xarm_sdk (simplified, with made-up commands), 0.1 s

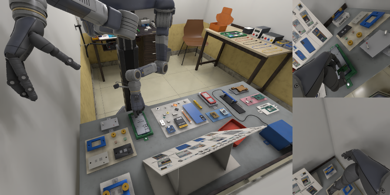R 613 -332 471, 38 43 -82, 58 -80 -15, 96, tips 15 -12 123, 21 106 124, 4 106 125, -13 107 122, -28 104 102. L 417 -100 31, -9 -1 -100, -99 10 9, 7, tips 18 -31 106, 18 -62 108, 6 -44 64, -10 -42 58, -22 -41 52. Base. Camera 933 -218 654, -69 25 -68, 34 94 1
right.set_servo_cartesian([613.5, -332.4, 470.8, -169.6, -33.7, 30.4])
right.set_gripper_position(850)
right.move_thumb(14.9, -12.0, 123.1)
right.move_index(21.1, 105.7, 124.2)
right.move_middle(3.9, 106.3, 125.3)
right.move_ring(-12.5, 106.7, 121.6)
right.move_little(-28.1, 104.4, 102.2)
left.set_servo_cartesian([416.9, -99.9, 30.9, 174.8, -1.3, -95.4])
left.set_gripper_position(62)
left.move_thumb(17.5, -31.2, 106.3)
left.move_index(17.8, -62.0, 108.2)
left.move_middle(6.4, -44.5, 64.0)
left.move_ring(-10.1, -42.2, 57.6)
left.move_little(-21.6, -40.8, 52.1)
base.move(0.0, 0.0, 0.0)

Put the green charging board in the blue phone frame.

right.set_servo_cartesian([613.3, -332.4, 470.9, -169.6, -33.7, 30.4])
left.set_servo_cartesian([417.1, -100.5, 25.6, 172.2, -0.4, -93.2])
left.set_gripper_position(0)
left.move_thumb(17.2, -34.0, 104.5)
left.move_index(18.6, -57.4, 106.2)
left.move_ring(-10.2, -42.3, 57.3)
left.move_little(-21.0, -40.0, 52.6)
base.move(0.1, 0.0, 0.0)
